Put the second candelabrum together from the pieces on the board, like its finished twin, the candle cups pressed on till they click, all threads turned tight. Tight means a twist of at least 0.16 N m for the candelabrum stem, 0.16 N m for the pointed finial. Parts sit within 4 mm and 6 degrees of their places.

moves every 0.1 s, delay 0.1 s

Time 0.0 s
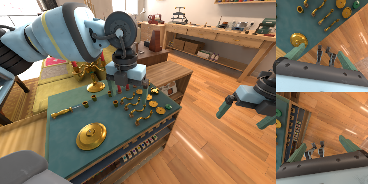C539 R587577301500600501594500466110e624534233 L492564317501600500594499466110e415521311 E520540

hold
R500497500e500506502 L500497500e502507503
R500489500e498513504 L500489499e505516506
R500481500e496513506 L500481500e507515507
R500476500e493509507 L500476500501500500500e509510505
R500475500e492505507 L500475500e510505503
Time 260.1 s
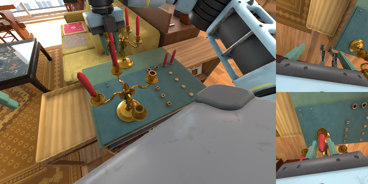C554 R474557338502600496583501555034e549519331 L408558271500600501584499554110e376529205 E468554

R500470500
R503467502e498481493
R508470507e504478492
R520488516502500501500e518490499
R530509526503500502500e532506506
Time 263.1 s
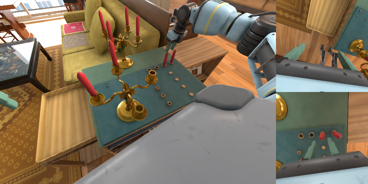C554 R550595404488598517583501555037e596538327 L408558271500600501584499554110e376529206 E468554

hold
hold
R499509502
R497519504
R496526505
R497528505
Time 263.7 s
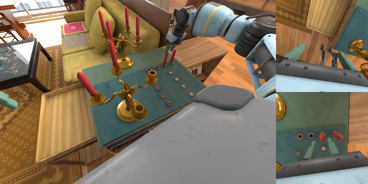C554 R549599404488598517583501555037e595540328 L408558271500600501584499554110e376529206 E468554

R498526504501500500500
R498520503
R499511502
hold
hold
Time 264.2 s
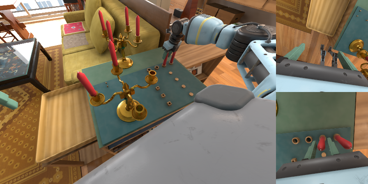C554 R548611406488598518583500555037e591545329 L408558271500600501584499554110e376529206 E468554

R500500500500500500473
R500500500
hold
hold
hold
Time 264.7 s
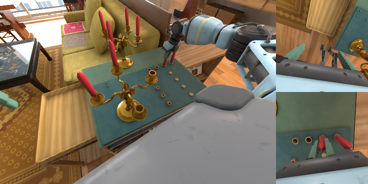C554 R548611406488598518583500555020e591545329 L408558271500600501584499554110e376529206 E468554

hold
R500489500
R500477500e502488500
R499464499500499500500e504482498
R498457496500498500500
R497451493500497500500
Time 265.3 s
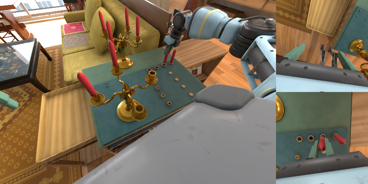C554 R547600406487598518583500556020e592541329 L408559271500600501584499554110e376529206 E468554

R496449490499495500500
R494449485499492500500
R492450481500490500500
R489454475500488500500e510484493
R486458469500485500500e510485493
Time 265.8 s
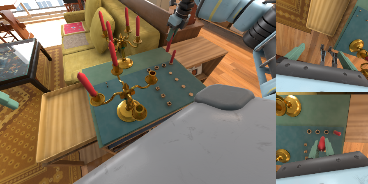C554 R544573398485597517574500567020e596532327 L408559271500600501584499554110e376529206 E468554

R484463463500482500500e511487492
R483468459500479500500
R482473456500478500500
R481479453500477500500
R480484450500476500500
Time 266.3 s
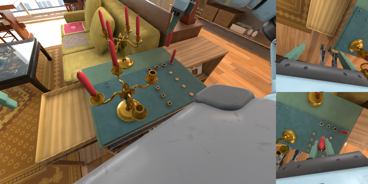C554 R536554376481597512546498589020e602525323 L408558271500600501584499554110e376528206 E468554

R479488449500475500500
R478491448500474500500e504496497
R479493449500474500500e502495498
R479493448500474500500e498495500
R479494448500475500500e495495502
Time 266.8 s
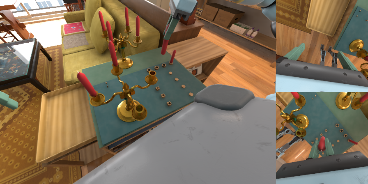C554 R526549349478597504501496600020e605524321 L408558271500600501584499554110e376529206 E468554

R479494448500475500500e493494503
R478494447500474500500e488492505
R478494447500474500500e484492507
R479493447500474500500e482489507
R479494448499474500500e477486507
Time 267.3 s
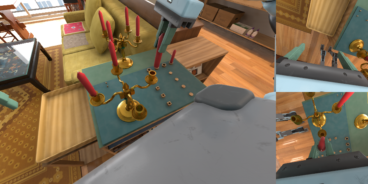C554 R515546321479598496455495589020e600520323 L408558271500600501584499554110e376529206 E468554

R479494448500474500500
R479494448500474500500
R480494448500475500500
R481497451500476500500
R483501455500478500500e465485503
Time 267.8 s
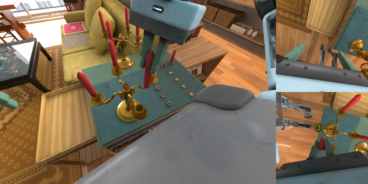C554 R505542293484598488419494559020e585513326 L408558271500600501584499554110e376529206 E468554

R489507472499486500500e478493502
R496512489499495500500
R500512499
R500507500
R499503500
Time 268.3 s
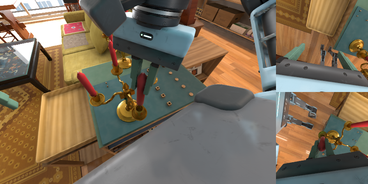C554 R502547283487598485411495544020e575510328 L408558271500600501584499554110e376529205 E468554

hold
R500501500
hold
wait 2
R499507499501500499500
R499513497
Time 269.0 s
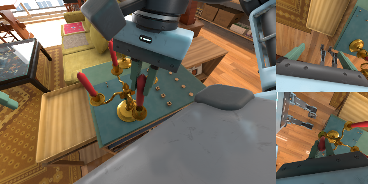C554 R502548283487598485411495545020e575511328 L408558271500600501584499554110e376529206 E468554

R499514497
R499511499
R500509500500500499500
R500508501
R500509501
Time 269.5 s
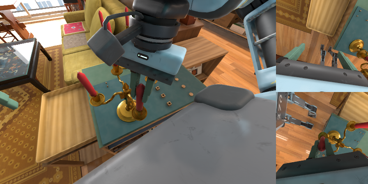C554 R501554282488598486411496545020e573513329 L408558271500600501584499554110e376529206 E468554

R500510500
R500510500
R500508501
R500505500
hold
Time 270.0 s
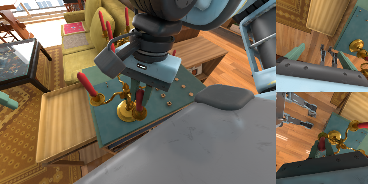C554 R501559282488598486411496545020e573516330 L408558271500600501584499554110e376529206 E468554

hold
hold
R500500500500500500514
hold
hold
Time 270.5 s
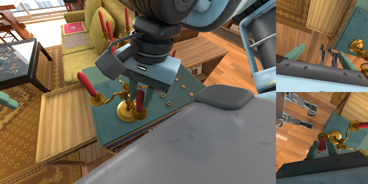C554 R501559282488598486411496545034e573516330 L408558271500600501584499554110e376529206 E468554

hold
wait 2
R500491500e501492497
R500480500
R500472500
R500469501
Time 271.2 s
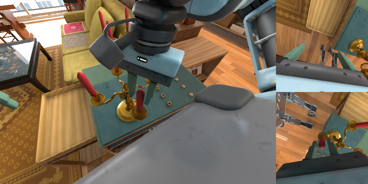C554 R501554282488598486411496545034e573513329 L408558271500600501584499554110e376529206 E468554

R503467505500502500500
R506470511500505500500e511489494
R513487525500512500500e527501496
R519506539499518500500e537515497
R523516546499521500500e542522496
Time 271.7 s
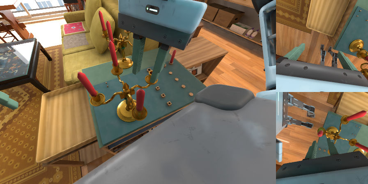C554 R505541290486598488417496556034e579509327 L408559271500600501584499554110e376529206 E468554

R523518545499521501500
R522518544500521501500
R522519544500521500500
R522519545500521499500
R522519545500521500500
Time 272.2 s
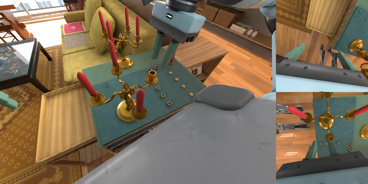C554 R517551315481598492445496584034e599521323 L408558271500600501584499554110e376529206 E468554

R523518545500521500500e523514489
R523518545500522500500e520510489
R523518545500522500500
R522519544500521500500
R522519545500521500500
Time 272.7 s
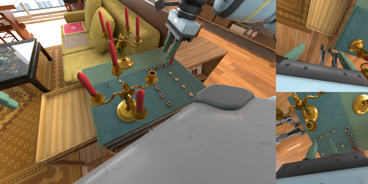C554 R529561340479598499482497598034e610529318 L408559271500600501584499554110e376529206 E468554

R523518545500521500503
R523518544500521500500
R523518545500521501500
R523518545500521501500
R523518545500521500500e496501502
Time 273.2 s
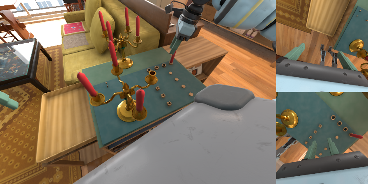C554 R541571364479598506521499598037e614534316 L408559271500600501584499554110e376529206 E468554

R522518545500521500500e493499505
R522517545500521500500
R522518545500521500500
R522518545500521500500
R522518545500521500500
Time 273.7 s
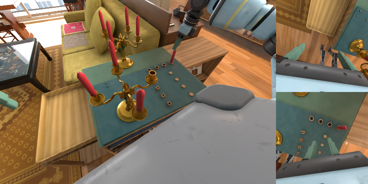C554 R553581388483598512557500582037e610534319 L408558271500600501584499554110e376529206 E468554

R522517544501521501500
R520519542501520500500
R517520536500517500500
R509518522500510500500
R502515509501504500500
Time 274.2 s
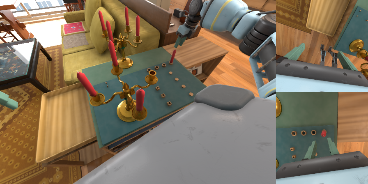C554 R564591410487598516582501557037e597537327 L408558271500600501584499554110e376529205 E468554

R499510503
R499506501e500499499
hold
R499501500
R499501500
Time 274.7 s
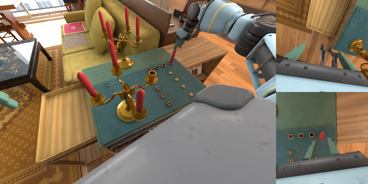C554 R565596411487598517583501556037e595539328 L408558271500600501584499554110e376529206 E468554

hold
hold
hold
R499509502
R498519504501501500500
R497526505
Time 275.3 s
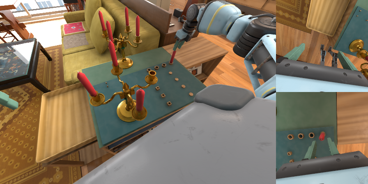C554 R564598412487598517583501556037e594539328 L408558271500600501584499554110e376529206 E468554

R497528506
R496525505
R498520503
R499511502
hold
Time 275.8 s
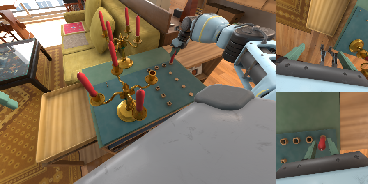C554 R563611414487598518583501555037e589546330 L408558271500600501584499554110e376529206 E468554

hold
R500500500500500500473
R500500500
hold
hold
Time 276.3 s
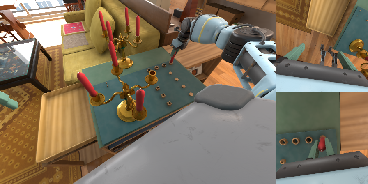C554 R562611414487598518583501555020e589546330 L408558271500600501584499554110e376529206 E468554

hold
hold
R500490500
R499480499
R496469494
R493464486e519479493
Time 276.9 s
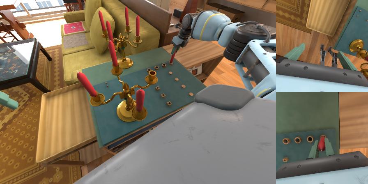C554 R562606413488598518583500555020e590544330 L408558271500600501584499554110e376529206 E468554

R486465475e526480489
R481471465
R479474461
R478474461499500501500
R477474461
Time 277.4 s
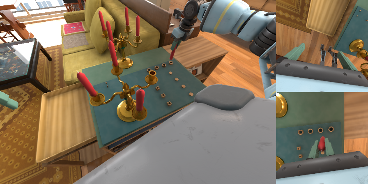C554 R554588397488597519583500555020e603536324 L408558271500600501584499554110e376529206 E468554

R477474460
R478474461
R477474461498500501500e506491495 Le501500500
R477474461
R477473460
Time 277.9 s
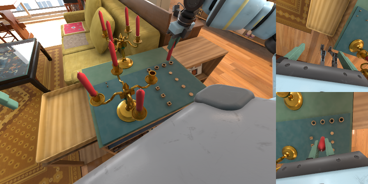C554 R542574376486597518584502555020e610533319 L408558271500600501584499554110e376529206 E468554

R477474460
R477473461499499501500
R477473461
R477473460e490486504
R477474461e490484504
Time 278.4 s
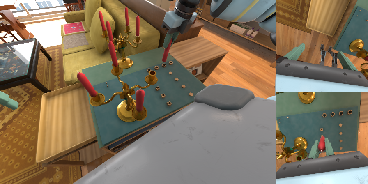C554 R530560354486597517583502555020e609529319 L408559271500600501584499554110e376529206 E468554

R477474461e487483505
R477473460499500501500
R477474460
R478477462
R480484466
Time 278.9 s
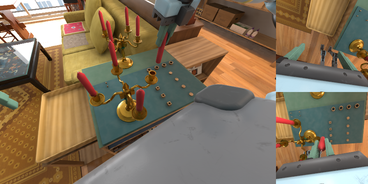C554 R519546333485597517583503555020e601519322 L408558271500600501584499554110e376529206 E468554

R488497479
R496508492
R500511499
R500507500
R499503500
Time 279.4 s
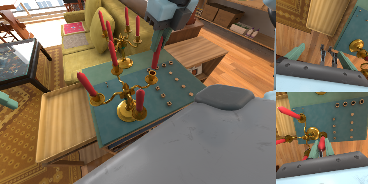C554 R515547325485597516583504555020e596516323 L408558271500600501584499554110e376529205 E468554

hold
hold
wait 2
R500507500
R500514500500500501500
R500515500e506505499
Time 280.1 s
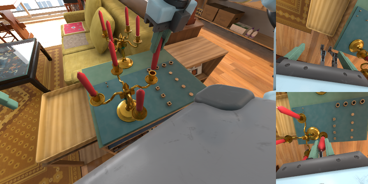C554 R514548325485597516583503555020e597517324 L408558271500600501584499554110e376529206 E468554

R500511500e503502499
R499508500e501501500
R499508500
R500509499
R500510499
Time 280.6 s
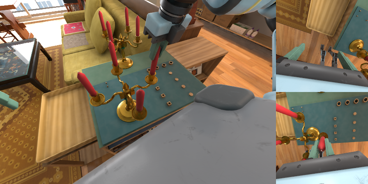C554 R514555325484597516583504555020e598519324 L408559271500600501584499554110e376529206 E468554

R500509500
R500508500
R500505500
hold
hold
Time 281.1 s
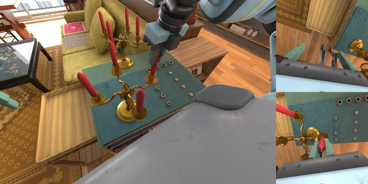C554 R514559325484597516583504555020e598521324 L408559271500600501584499554110e376529206 E468554

R500500500500500500514
hold
hold
hold
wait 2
R500491500
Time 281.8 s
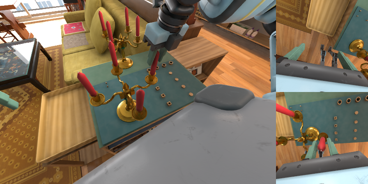C554 R514559325484597516583504555034e598521324 L408559271500600501584499554110e376529206 E468554

R500480500
R500472500
R500468500500500500503
R504465501
R510466503500500500517e504488494
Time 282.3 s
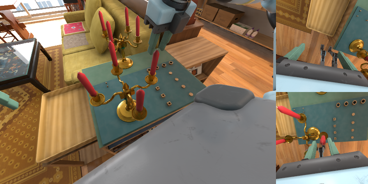C554 R514546325484597516583504555037e597517324 L408559271500600501584499554110e376529206 E468554

R526475507e519497489
R542485511500500500520e531509485
R550492514e536517483
R551495514500500500519e535518481
R549496513
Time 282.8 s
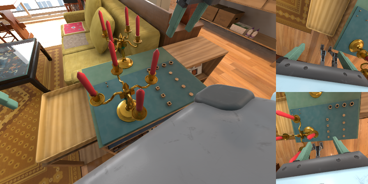C554 R533536330484597516583505555077e608518317 L408558271500600501584499554110e376529206 E468554

R545498512500500499504
R530504508
R515509504
R506508502
R502505501
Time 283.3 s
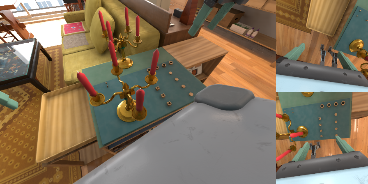C554 R550537335484597516583504555088e620527309 L408558271500600501584499554110e376529206 E468554

R501503500
hold
hold
hold
hold
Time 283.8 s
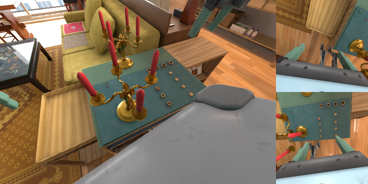C554 R550538335484597517583504555088e621528309 L408558271500600501584499554110e376529206 E468554

hold
hold
hold
hold
hold
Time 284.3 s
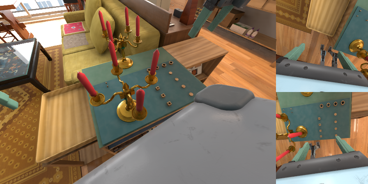C554 R550538335484597517583504555088e621528309 L408558271500600501584499554110e376529206 E468554

done
